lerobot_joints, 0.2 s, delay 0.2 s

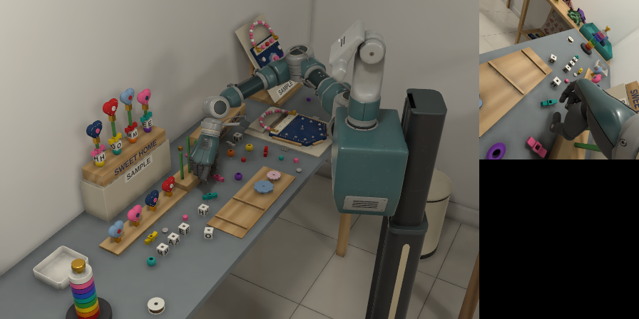R joints 91 69 -104 109 113 -50 -48, 464 -185 53, -1 0 -100, 24 97 0, 12, tips 18 28 107, 18 66 108, 7 44 74, -10 40 66, -22 39 59. Torso joints 623. Base. Camera 225 1274 1155, 8 -82 -57, -100 -10 0
{"j1.pos": 90.6, "j2.pos": 68.6, "j3.pos": -103.6, "j4.pos": 108.8, "j5.pos": 113.3, "j6.pos": -49.6, "j7.pos": -47.9, "grip.pos": 12, "thumb_x.pos": 17.7, "thumb_y.pos": 28.0, "thumb_z.pos": 106.8, "index_x.pos": 17.6, "index_y.pos": 66.4, "index_z.pos": 107.7, "middle_x.pos": 6.5, "middle_y.pos": 43.6, "middle_z.pos": 74.4, "ring_x.pos": -9.7, "ring_y.pos": 40.3, "ring_z.pos": 66.2, "little_x.pos": -21.7, "little_y.pos": 39.1, "little_z.pos": 59.3, "t1.pos": 622.6, "forward.pos": 0.0, "left.pos": 0.0, "turn_left.pos": 0.0}

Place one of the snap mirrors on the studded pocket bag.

{"j1.pos": 88.8, "j2.pos": 51.1, "j3.pos": -100.9, "j4.pos": 99.2, "j5.pos": 113.7, "j6.pos": -49.8, "j7.pos": -45.7, "grip.pos": 13, "thumb_x.pos": 17.8, "thumb_y.pos": 28.0, "thumb_z.pos": 106.7, "index_x.pos": 17.3, "index_y.pos": 66.8, "index_z.pos": 107.7, "middle_x.pos": 6.5, "middle_y.pos": 43.6, "middle_z.pos": 73.8, "ring_x.pos": -9.8, "ring_y.pos": 40.8, "ring_z.pos": 65.6, "little_x.pos": -21.5, "little_y.pos": 39.1, "little_z.pos": 59.3, "t1.pos": 622.3, "forward.pos": 0.0, "left.pos": 0.0, "turn_left.pos": 0.0}
